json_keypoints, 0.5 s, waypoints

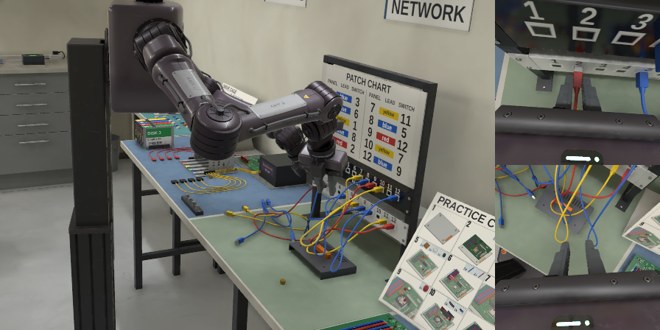R 492 -249 284, 27 33 -91, 77 -64 0, 23. L 600 121 161, 60 15 -78, 24 -97 0, 13. Base. Camera 15 -1594 805, 19 93 -31, 98 -18 4
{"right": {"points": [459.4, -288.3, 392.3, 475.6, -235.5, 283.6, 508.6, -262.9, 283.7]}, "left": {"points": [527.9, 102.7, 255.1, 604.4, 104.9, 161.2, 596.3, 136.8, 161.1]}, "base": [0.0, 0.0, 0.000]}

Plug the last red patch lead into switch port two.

{"right": {"points": [459.6, -288.2, 392.3, 475.7, -235.6, 283.5, 508.6, -263.0, 283.6]}, "left": {"points": [534.7, 104.4, 254.3, 610.0, 112.9, 160.7, 605.1, 132.3, 160.6]}}
